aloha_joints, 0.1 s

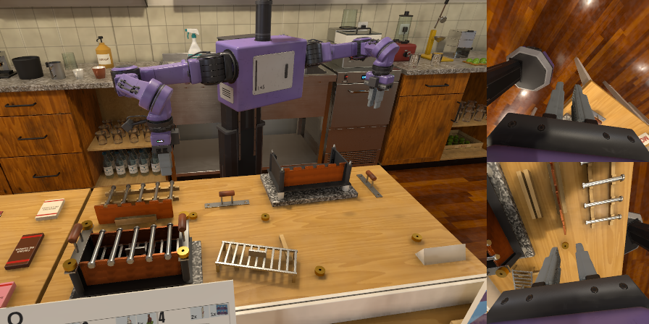R joints 98 109 87 113 50 117 78, 338 -538 177, 0 1 -100, -92 40 0, 30. L joints 107 88 83 131 -42 -121 -2, 370 331 213, 0 0 -100, 100 6 0, 18. Torso joints 751. Base. Camera 1112 -771 636, -73 47 -49, 54 84 0
[1.865, 1.539, 1.456, 2.281, -0.725, -2.106, -0.037, 0.19, 1.717, 1.905, 1.513, 1.964, 0.878, 2.043, 1.360, 0.32, 0.751, 0.000, 0.000, 0.000]

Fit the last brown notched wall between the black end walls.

[1.865, 1.538, 1.456, 2.281, -0.725, -2.107, -0.036, 0.20, 1.703, 1.956, 1.489, 1.797, 0.874, 1.988, 1.173, 0.32, 0.751, 0.000, 0.000, 0.000]
